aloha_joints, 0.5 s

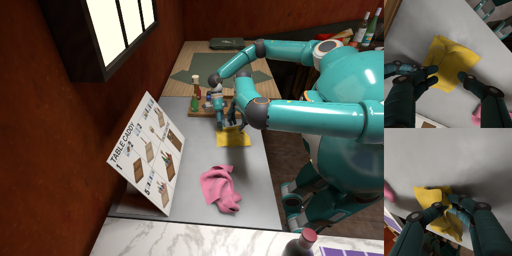R joints 77 63 -78 90 114 -62 125, 468 -176 26, -16 45 -88, -8 -90 -44, 0, tips 0 -6 145, 12 7 145, -12 5 146. L joints 99 11 -78 80 -97 87 -144, 396 -133 77, 3 2 -100, -59 81 0, 35, tips 0 27 146, 12 -26 146, -12 -26 146. Torso joints 463. Base. Camera 484 718 711, 11 -78 -61, -99 -11 -4
[1.732, 0.188, -1.355, 1.403, -1.694, 1.512, -2.514, 0.28, 0.000, 0.027, 0.146, 0.012, -0.026, 0.146, -0.012, -0.026, 0.146, 1.344, 1.102, -1.354, 1.564, 1.982, -1.090, 2.180, 0.00, 0.000, -0.006, 0.145, 0.012, 0.007, 0.145, -0.012, 0.005, 0.146, 0.463, 0.000, 0.000, 0.000]

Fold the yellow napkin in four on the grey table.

[1.631, 0.383, -1.264, 1.553, -1.701, 1.447, -2.244, 0.28, 0.000, 0.027, 0.145, 0.012, -0.026, 0.146, -0.012, -0.026, 0.146, 1.345, 1.102, -1.354, 1.564, 1.982, -1.092, 2.180, 0.00, 0.000, 0.008, 0.138, 0.012, 0.000, 0.142, -0.012, -0.007, 0.141, 0.463, 0.000, 0.000, 0.000]
